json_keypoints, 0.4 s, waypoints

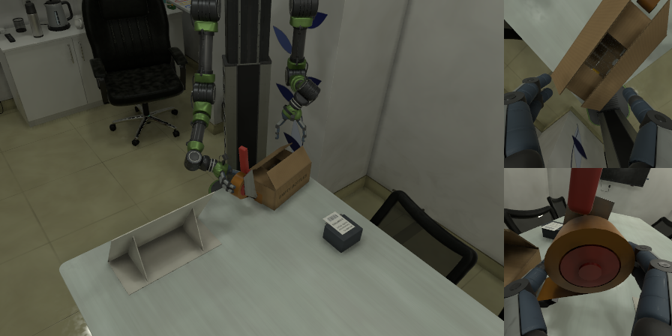R 628 -157 933, 78 60 -15, 62 -74 25, 98, tips 0 -57 145, 12 59 147, -12 59 147. L 418 111 1006, 25 -5 -97, -32 -95 -4, 105, tips 0 62 146, 12 -61 146, -12 -61 146. Base. Camera 2000 -397 2131, -77 16 -62, 19 98 2
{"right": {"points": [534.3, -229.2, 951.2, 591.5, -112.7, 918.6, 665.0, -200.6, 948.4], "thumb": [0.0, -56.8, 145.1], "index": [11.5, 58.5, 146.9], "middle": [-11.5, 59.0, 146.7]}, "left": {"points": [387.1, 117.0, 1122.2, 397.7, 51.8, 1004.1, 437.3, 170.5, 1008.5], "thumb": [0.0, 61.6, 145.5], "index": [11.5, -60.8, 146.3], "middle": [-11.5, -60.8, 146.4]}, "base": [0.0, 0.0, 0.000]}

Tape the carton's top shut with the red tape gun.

{"right": {"points": [533.0, -228.9, 952.2, 594.8, -118.0, 921.4, 659.0, -194.7, 947.4], "thumb": [0.0, -19.4, 141.8], "index": [11.5, 25.9, 146.0], "middle": [-11.5, 26.9, 145.8]}, "left": {"points": [392.6, 113.4, 1083.9, 403.5, 47.9, 966.0, 444.2, 166.2, 970.5], "thumb": [0.0, 61.8, 145.5], "index": [11.5, -60.9, 146.3], "middle": [-11.5, -60.8, 146.3]}, "base": [0.0, -0.1, 0.000]}
